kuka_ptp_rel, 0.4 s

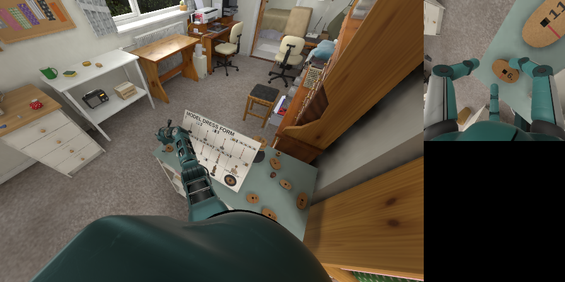R joints -53 41 49 52 -46 119, 386 565 828, -2 40 -91, 3 -91 -41, 63, tips 0 -40 152, 34 20 153, -35 20 153. Torso joints 644. Base. Head 32 52. Camera 94 40 1532, 52 32 -79, 53 -85 0

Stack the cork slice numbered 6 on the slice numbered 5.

PTP_REL {A1 -0.35, A2 2.64, A3 -9.77, A4 6.07, A5 4.32, A6 -8.31}
GRIP(62.8)
